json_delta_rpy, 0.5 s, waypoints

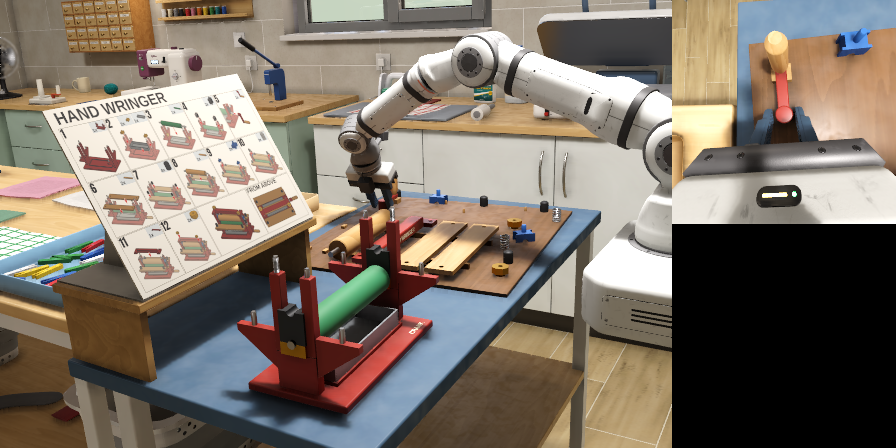R 775 -209 27, 5 -50 -86, -100 -9 0, 31. Base. Camera -148 1259 528, 56 -77 -30, -82 -57 -6

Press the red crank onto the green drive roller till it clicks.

{"arm": {"position": {"x": 0.2, "y": 0.0, "z": 6.0}, "rotation": {"roll": 0.0, "pitch": 0.1, "yaw": 0.0}, "grip": 0.00}}
